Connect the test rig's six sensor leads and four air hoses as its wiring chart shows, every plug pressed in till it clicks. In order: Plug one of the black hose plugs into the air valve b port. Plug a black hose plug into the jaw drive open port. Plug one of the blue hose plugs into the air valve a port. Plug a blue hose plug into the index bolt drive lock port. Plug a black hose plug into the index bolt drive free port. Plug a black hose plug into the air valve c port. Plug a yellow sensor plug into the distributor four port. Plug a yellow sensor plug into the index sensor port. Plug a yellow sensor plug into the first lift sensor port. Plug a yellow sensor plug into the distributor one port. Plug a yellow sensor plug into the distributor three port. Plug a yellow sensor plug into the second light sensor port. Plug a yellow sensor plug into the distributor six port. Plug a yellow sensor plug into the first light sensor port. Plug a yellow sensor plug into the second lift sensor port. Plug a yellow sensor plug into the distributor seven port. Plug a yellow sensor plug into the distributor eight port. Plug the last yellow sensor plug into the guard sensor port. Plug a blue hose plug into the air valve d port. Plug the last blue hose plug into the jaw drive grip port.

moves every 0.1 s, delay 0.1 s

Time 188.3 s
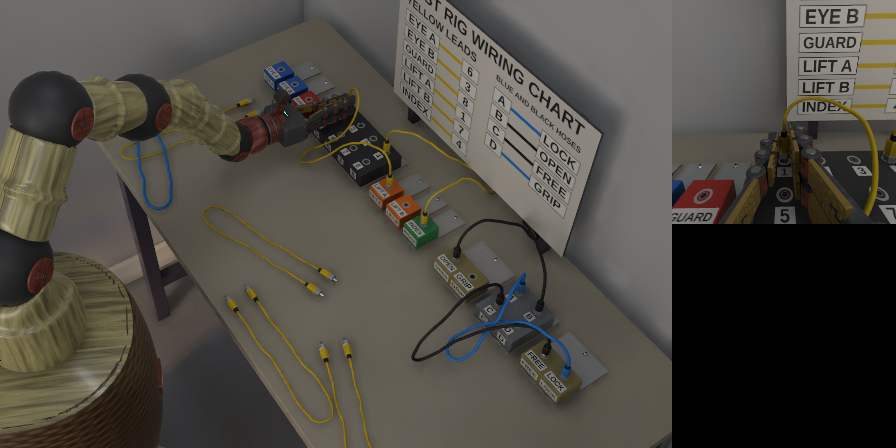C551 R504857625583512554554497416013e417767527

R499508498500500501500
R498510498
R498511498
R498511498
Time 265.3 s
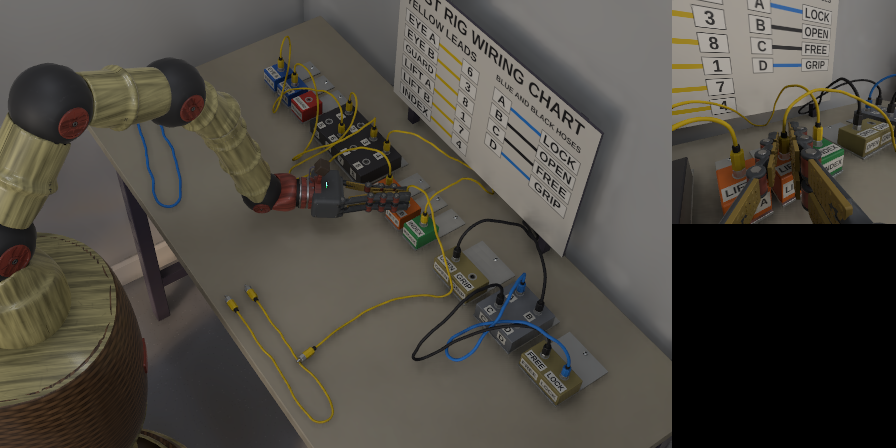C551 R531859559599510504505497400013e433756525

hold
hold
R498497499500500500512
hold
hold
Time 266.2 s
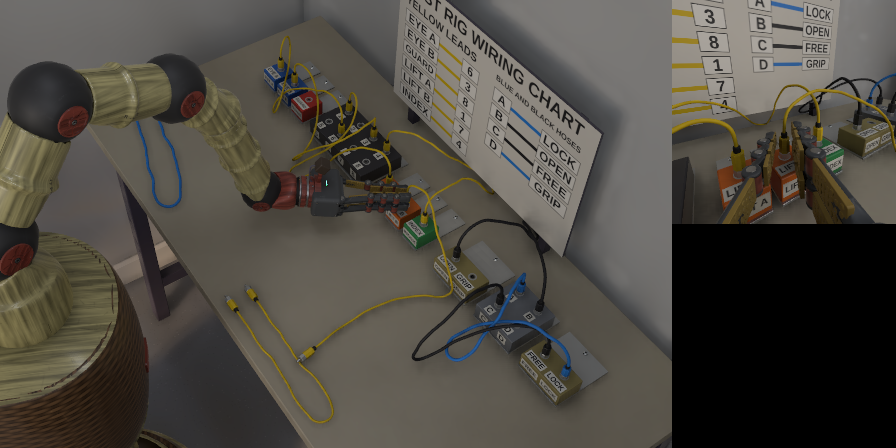C551 R531858559599512505505497400024e432754525

hold
R498497498
R488495498
R476490498501500500500
R467478497506502502500
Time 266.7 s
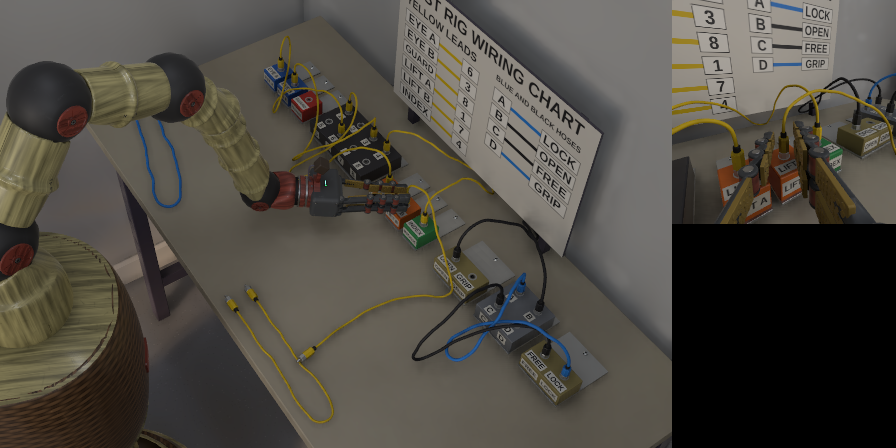C551 R529858559599512505505497400025e431753525

R466466496512505504500
R471459496518508505500
R476461495523510506508
R480466494525512507500
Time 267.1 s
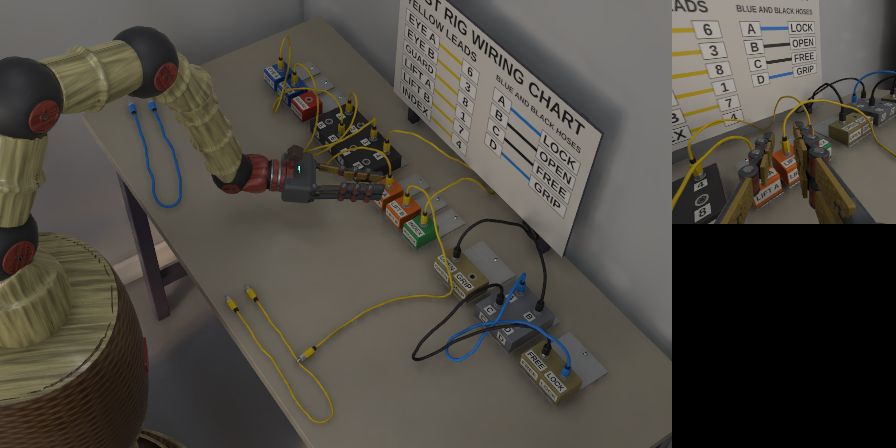C551 R516846558599516501499513401025e422738524

R482472489525514507500
R483478484525516506500
R484484480525517506500
R486489478525518505500
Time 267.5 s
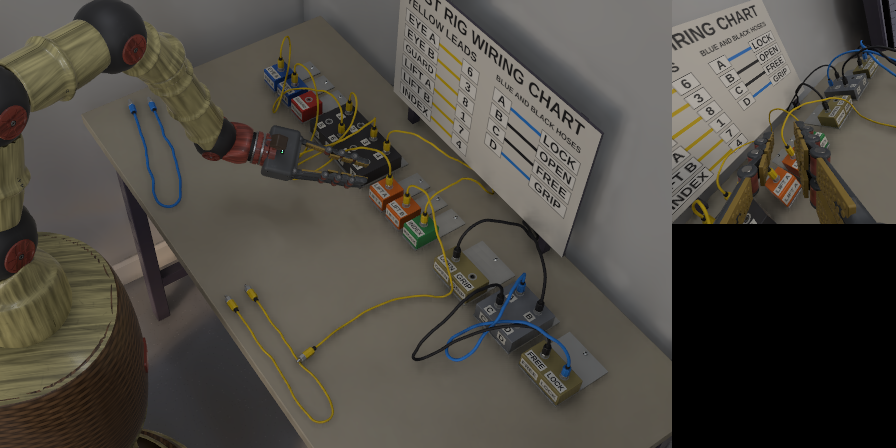C551 R508835554596527491479546414030e413723520

R487493477524519504500
R489496477523520503500
R490498478523520503500
R491500478522521502500
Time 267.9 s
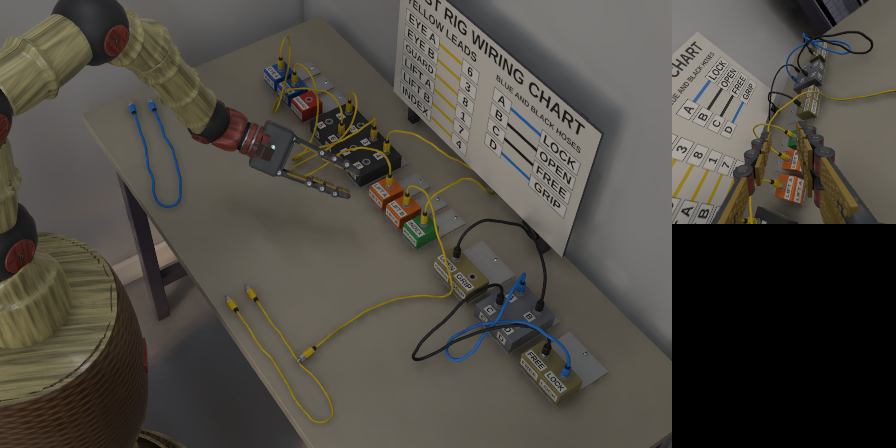C551 R502832545590538478457570443033e409716516

R491501478522522502500
R491501480521522501500
R492501481520523500500
R492502482520523500500
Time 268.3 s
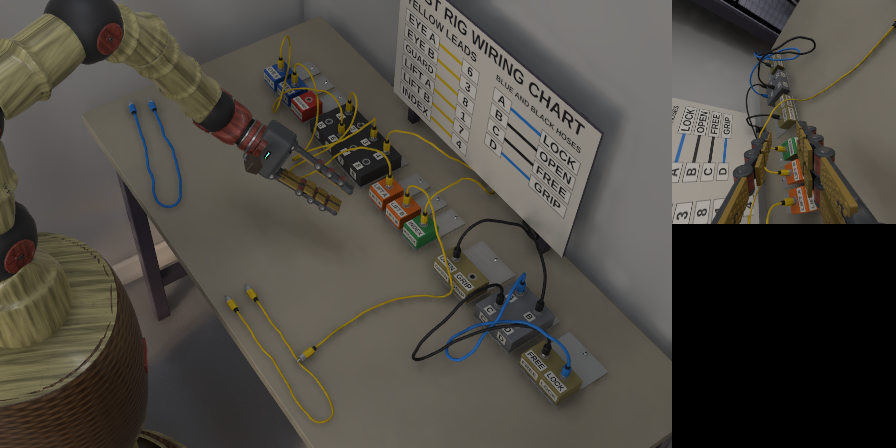C551 R499833537580548466444581484033e408713512

R493502483520523499500
R494502483519524498500
R494502483518524498500
R494502484517524498500
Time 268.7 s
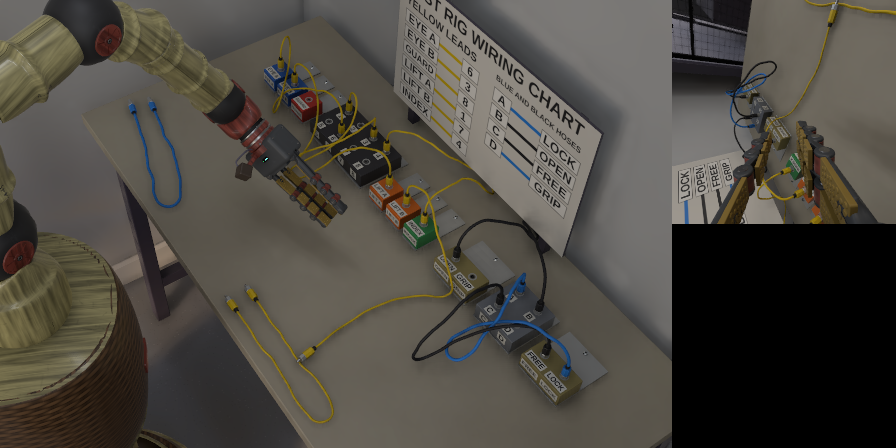C551 R496834530568558456448581526033e409711510

R495502484516525497500
R495503485516525497500
R495503485515525497500
R495502486515526496500
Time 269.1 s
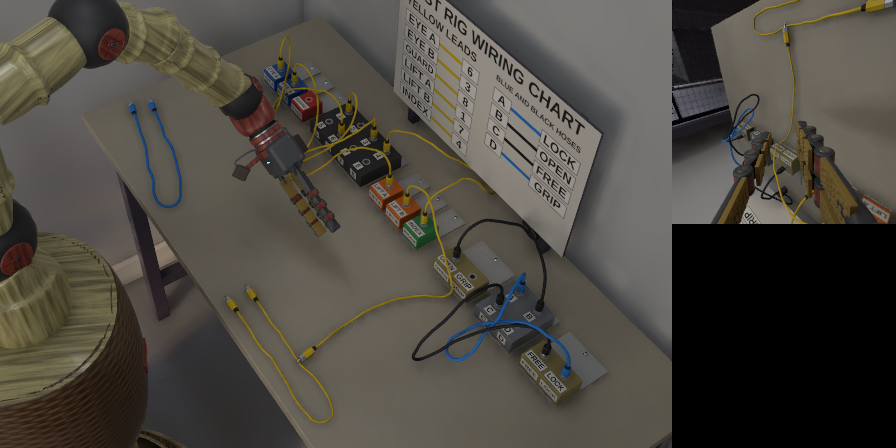C551 R494836524553568449467572561033e411710507

R496503485514526495500
R496503485514526495500e508504493
R496503485513526495500
R497502486512527495500
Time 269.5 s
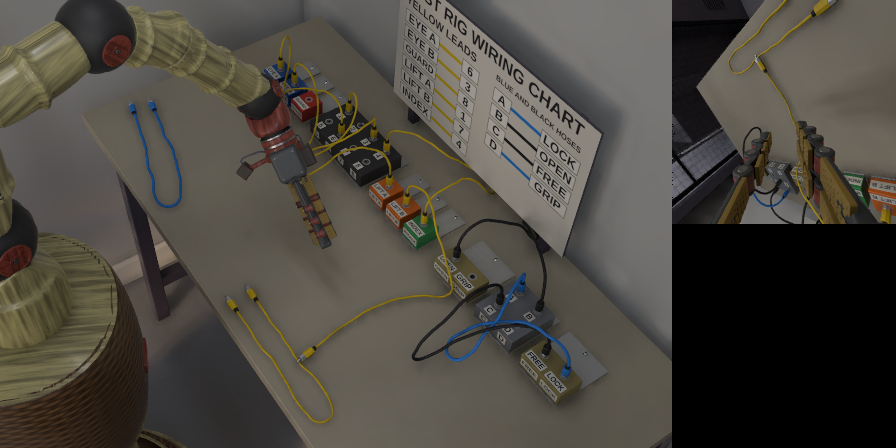C551 R492838518538575447500558582033e414710504

R497502486512527495500
R497503486511527495500
R497503485511527495500
R498503485510527494500
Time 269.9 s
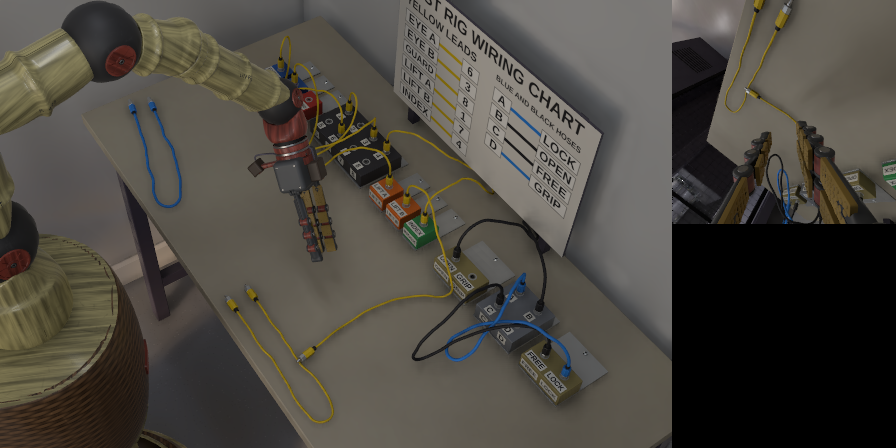C551 R491840512523582448537542583033e417710500

R498503484510528494500
R497503484509528495500
R498503484509528495500
R498503484508528494500
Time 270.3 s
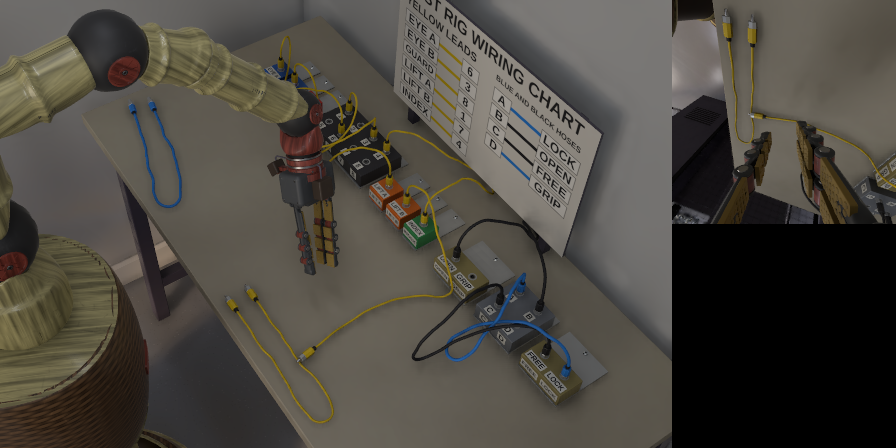C551 R490842506510588454571526565033e420710495

R498503484507528494500
R497504483507528495500
R498504482507528495500
R498504481506528495500
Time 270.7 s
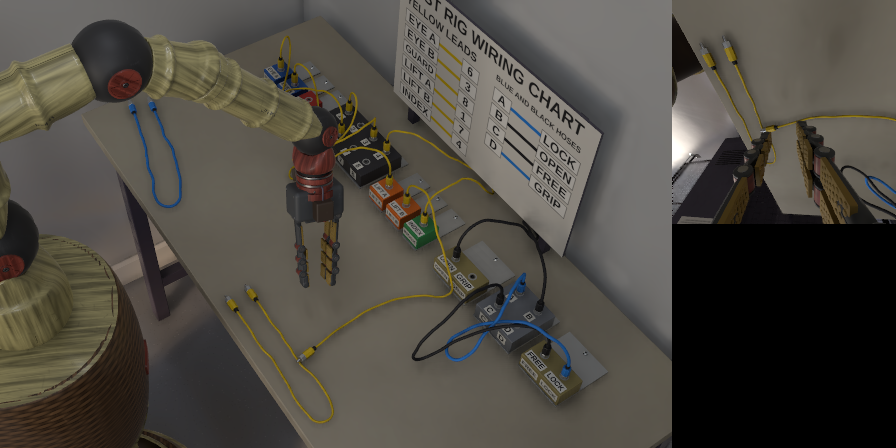C551 R490845500499592462594514532033e422710489

R498504481506528495500
R498505480506528495500
R497506479505529495500
R496507478505529495500
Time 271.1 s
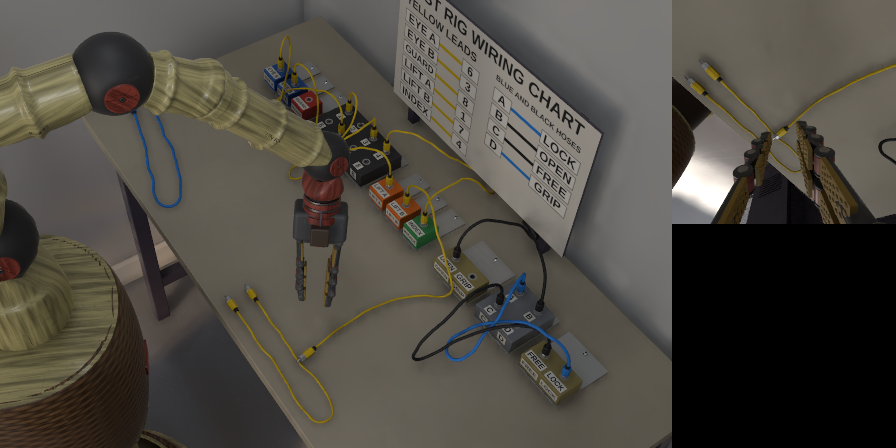C551 R489847492492596472599505491033e423709483

R497507478505528495500
R497510478504528495500
R496514479504527496500
R497517484504523497500
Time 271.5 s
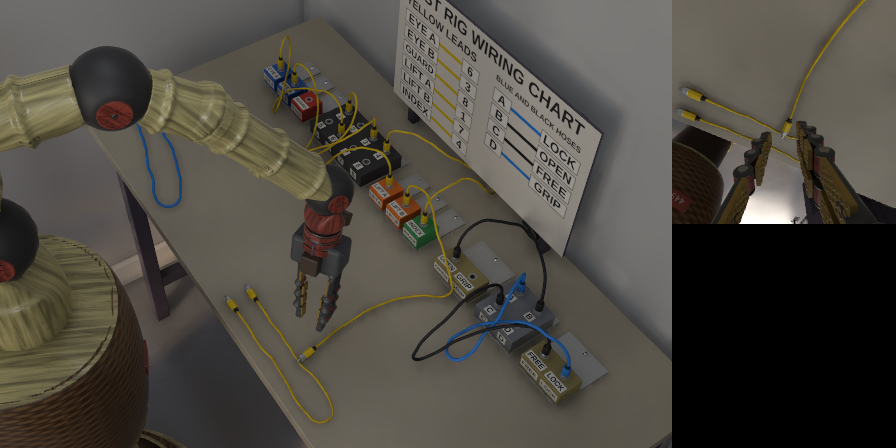C551 R488851483489598483587501451033e423709476

R499518489503519497500
R499517494501514497500
R499513497501509498500
R499506499
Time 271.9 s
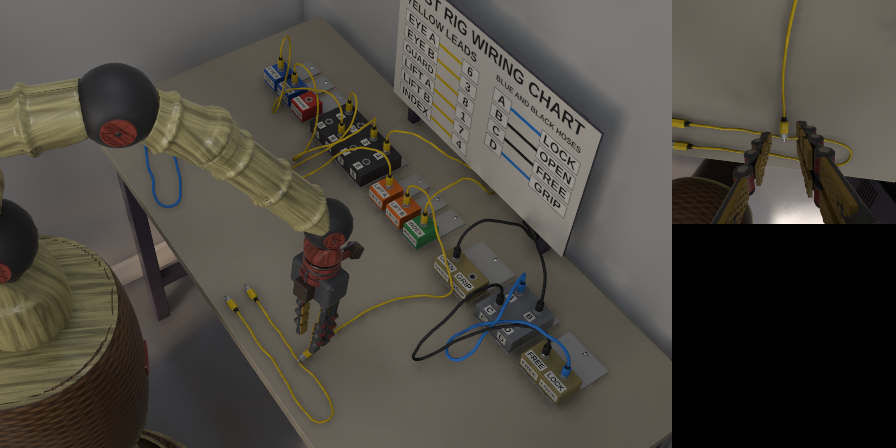C551 R487859478489599490569500428033e425713472

hold
hold
hold
R500503499500500500500
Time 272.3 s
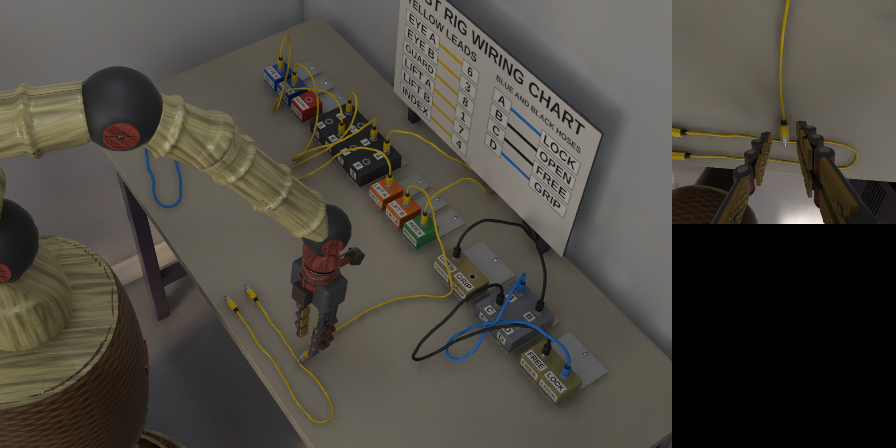C551 R487861478490599491567500426033e426714472

R501509500
R500513500
R500513499500499500500
R499512499
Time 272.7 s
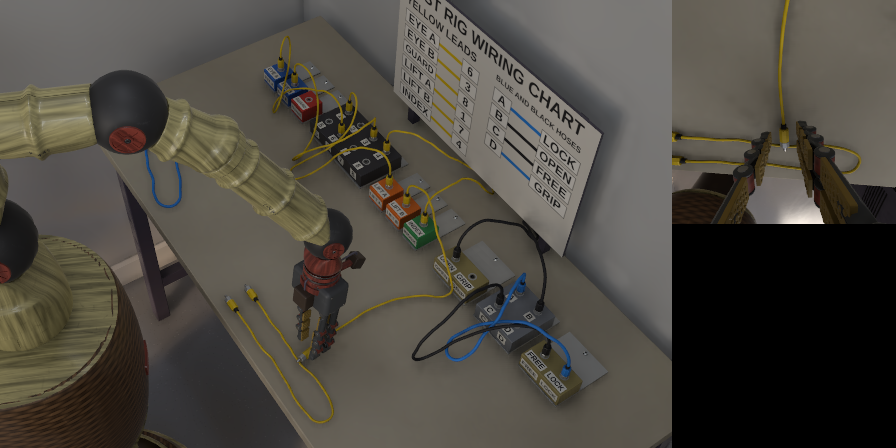C551 R488865479490599491567500425033e428716473

R499510499500500500500
R499507499
R499504499500500500500
R499501499
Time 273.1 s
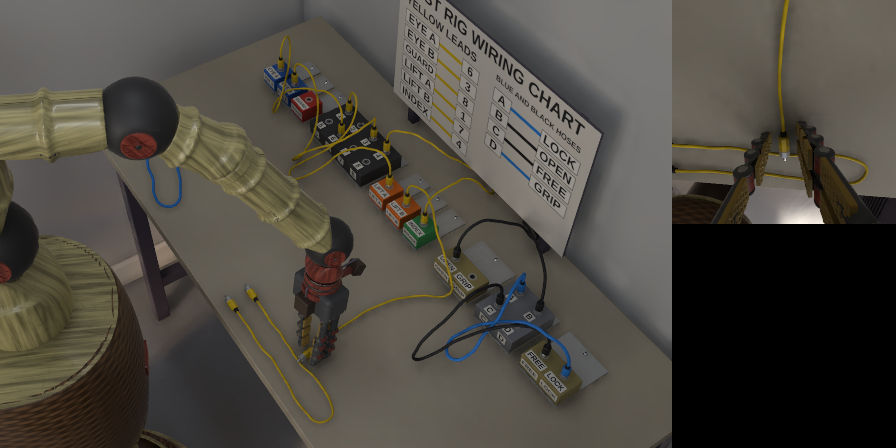C551 R488870479489599490567500426033e431719473

R499501499500500500467
hold
hold
hold
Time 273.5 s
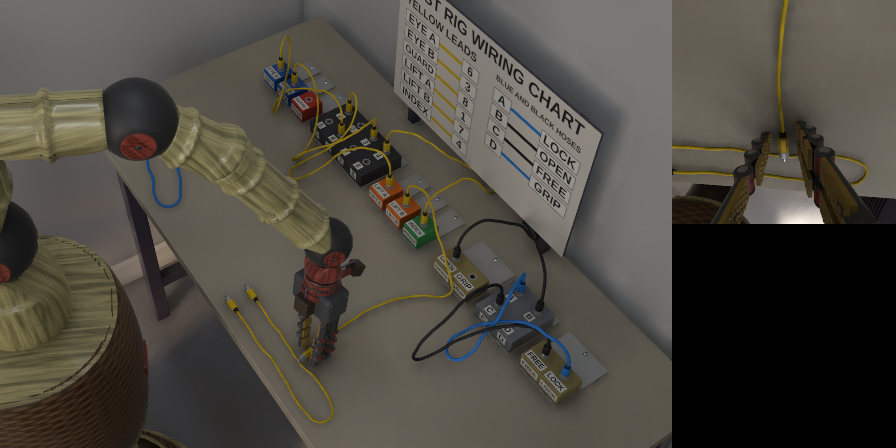C551 R488870479490599490567500426033e431719473

hold
hold
hold
hold
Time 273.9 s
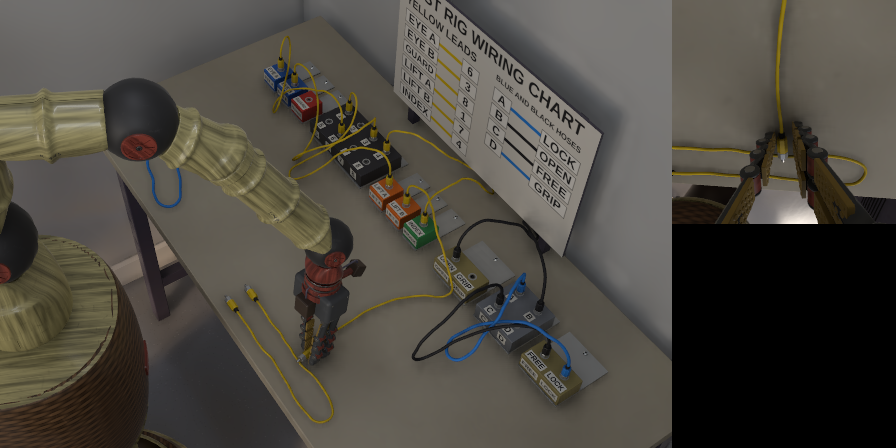C551 R488870478490599490567499426018e431720473

hold
hold
R497497500
R498493500
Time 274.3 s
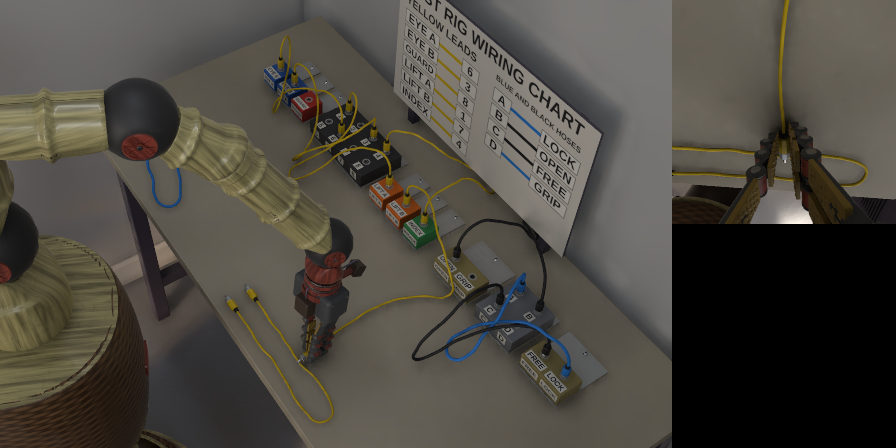C551 R488870479490599490567499426013e431720473

R499488499
R500484499
R499483499
R499485499
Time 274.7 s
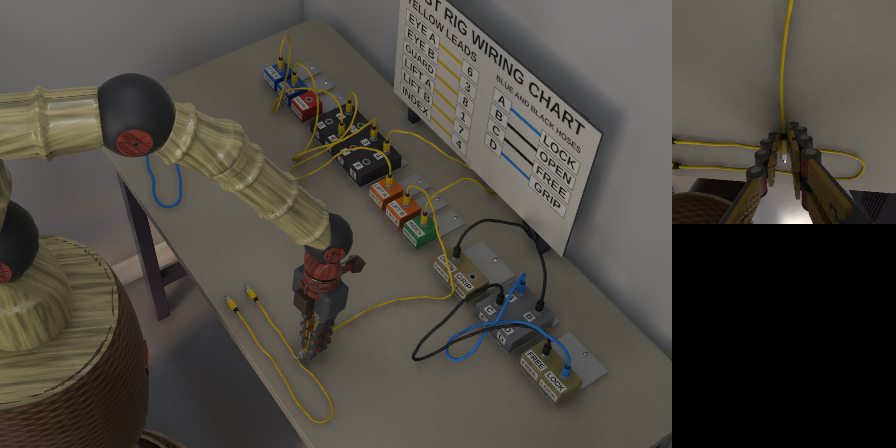C551 R488867479489599490567500426013e429717473

R499490499
R500495499
R500497499
hold
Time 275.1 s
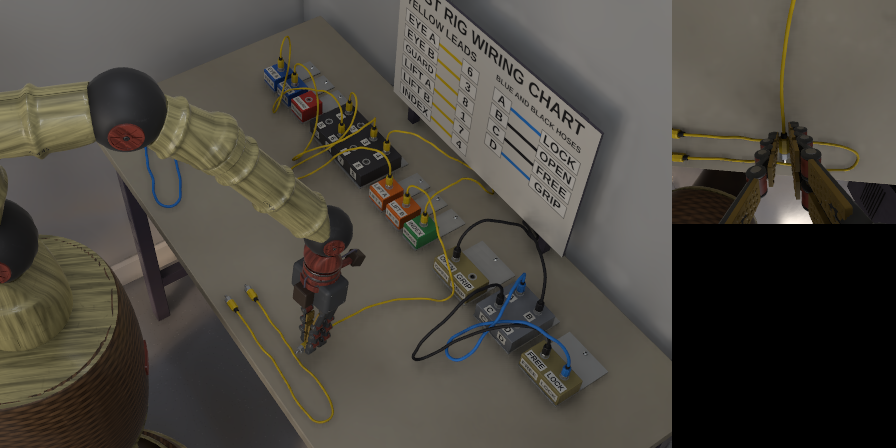C551 R488863479489599490567500426013e428715473

hold
R500491508501498498500
R500483519502496496500
R501477532503496494500
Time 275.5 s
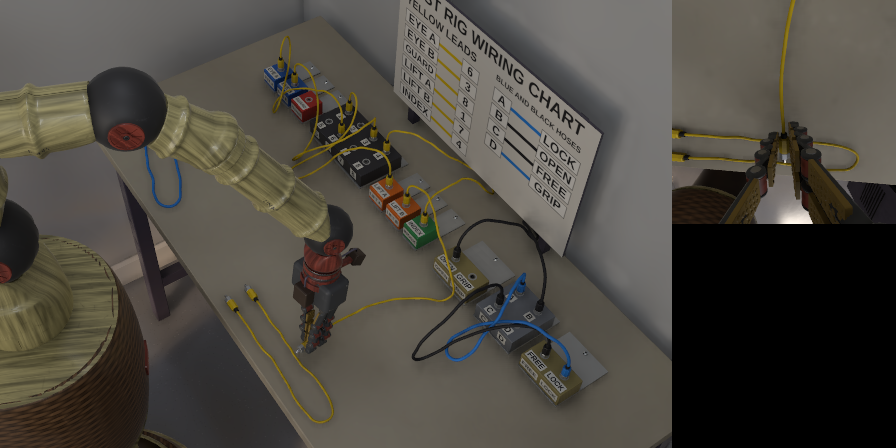C551 R488862480490599491568500427013e427714473

R500475541506497491500
R502475549509498488500
R502477553511498486500
R502480553511496484500
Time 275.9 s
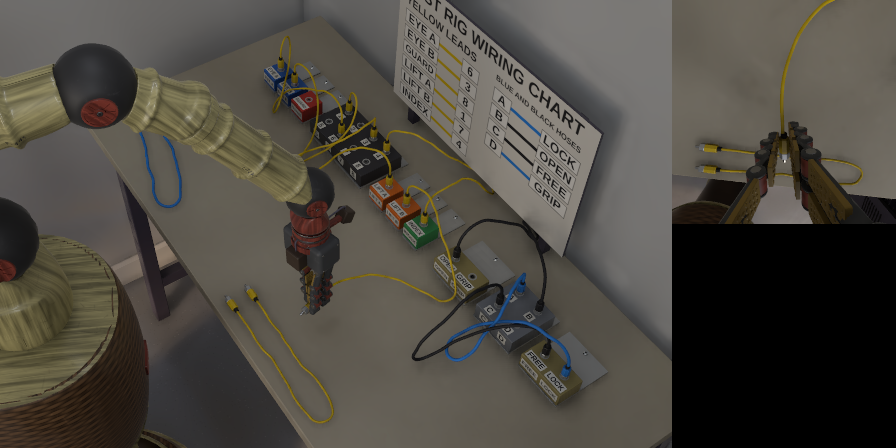C551 R489852497504600497571495430013e417707477

R501482552511493482500
R500483551511492481500
R500484550512491481500e481496504
R500485550513492480500e486499504
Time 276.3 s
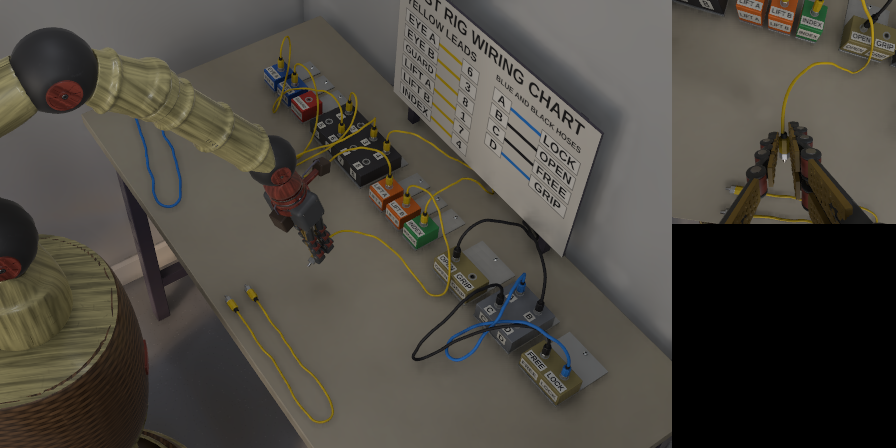C551 R490845519529595512575486435013e405703479

R500485549514492480500e490502506
R499487549515493480500
R499486551516493480500
R498487551516493481500
